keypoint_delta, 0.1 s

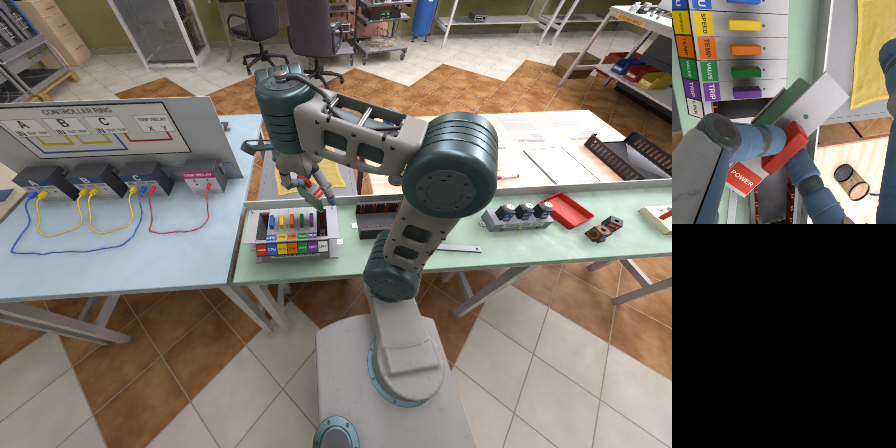R -84 422 456, -1 95 30, 63 -22 74, 5, tips 0 -11 156, 98 0 155, 0 13 157, -97 0 156. Base. Camera 739, 0 81 59, 100 0 0

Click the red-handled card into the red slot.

R445500486499497508501502492t500527481i500500500m500458463r499500499 B500500500
